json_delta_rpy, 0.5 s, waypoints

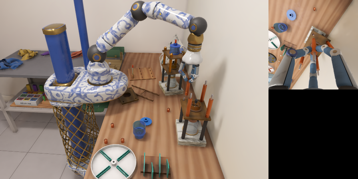R 563 -179 320, 0 -1 -100, 100 -5 0, 12, tips 0 -13 146, 15 8 146, -10 6 146. Base. Camera 368 -997 762, -8 84 -53, 100 9 -1

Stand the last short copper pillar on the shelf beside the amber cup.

{"arm": {"position": {"x": -8.0, "y": 12.4, "z": -29.6}, "grip": 0.00, "thumb": {"thumb_x": 0.0, "thumb_y": 13.1, "thumb_z": -6.9}, "index": {"index_x": -17.2, "index_y": -10.7, "index_z": -10.9}, "middle": {"middle_x": 16.9, "middle_y": -9.1, "middle_z": -11.0}}, "base": {"forward": -0.1, "left": -0.1, "turn_left": 0.0}}
